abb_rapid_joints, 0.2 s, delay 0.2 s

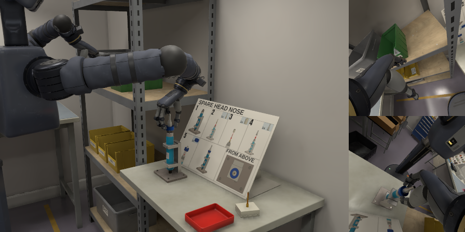R joints 103 45 -112 82 130 -102 -129, 470 -271 205, 0 0 -100, -96 29 1, 33, tips 16 23 125, 24 71 125, 6 71 125, -10 43 56, -22 42 51. L joints 114 45 -75 135 88 -101 88, 386 126 388, 0 0 -100, -100 0 0, 96, tips 15 12 123, 21 -106 124, 4 -106 125, -13 -107 122, -28 -104 102. Torso joints 674. Base. Camera -326 -1102 532, 68 69 -25, 71 -71 -1
T_ROB_R: MoveAbsJ [102.6,44.7,-112.4,82.1,129.8,-101.8,-128.8], vmax, fine, tool0;
T_ROB_R: g_MoveTo 32.7;
T_ROB_R: Set_thumb [16.1,23.0,124.6];
T_ROB_R: Set_index [24.1,70.7,125.5];
T_ROB_R: Set_middle [6.2,70.7,125.1];
T_ROB_R: Set_ring [-10.0,42.6,55.8];
T_ROB_R: Set_little [-21.7,41.5,51.3];
T_ROB_L: MoveAbsJ [114.4,45.1,-74.6,134.8,88.3,-100.8,88.5], vmax, fine, tool0;
T_ROB_L: g_MoveTo 96.0;
T_ROB_L: Set_thumb [15.1,12.0,123.1];
T_ROB_L: Set_index [21.1,-105.7,124.2];
T_ROB_L: Set_middle [4.0,-106.2,125.3];
T_ROB_L: Set_ring [-12.5,-106.9,121.5];
T_ROB_L: Set_little [-28.1,-104.4,102.2];
Set_torso [673.7];
Set_base [0.0,0.0,0.0];

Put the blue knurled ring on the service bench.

T_ROB_R: MoveAbsJ [103.6,58.4,-112.0,90.4,135.0,-79.6,-93.1], vmax, fine, tool0;
T_ROB_R: g_MoveTo 41.6;
T_ROB_R: Set_thumb [14.9,18.2,124.6];
T_ROB_R: Set_index [24.3,74.5,125.5];
T_ROB_R: Set_middle [6.2,74.3,125.1];
T_ROB_R: Set_ring [-9.9,39.8,61.3];
T_ROB_R: Set_little [-20.9,39.7,58.0];
T_ROB_L: MoveAbsJ [114.3,45.1,-74.7,135.0,88.1,-100.7,88.6], vmax, fine, tool0;
Set_torso [675.0];
